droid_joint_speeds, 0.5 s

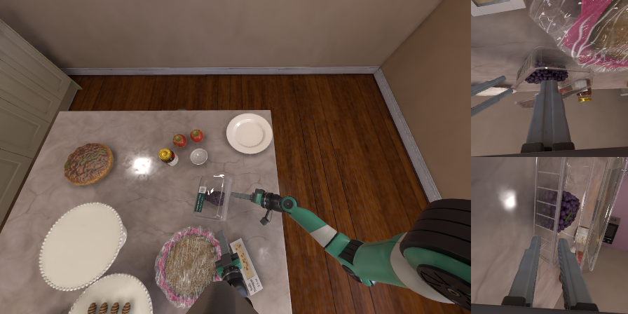R joints 7 -24 93 69 -33 3, 302 -116 59, 78 41 -48, 40 27 88, 22. L joints -47 -32 113 -32 -31 39, 240 42 94, 73 -37 -58, 46 89 0, 0. Torso joints 505. Base. Camera 237 -42 795, 24 -27 -93, -75 -66 0

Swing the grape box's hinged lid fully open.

[-0.13, 0.10, -0.08, -0.05, 0.11, 0.11, 0.93, 0.07, 0.15, -0.18, 0.03, 0.05, -0.05, 1.00, 0.000, 0.000, 0.000, 0.000]
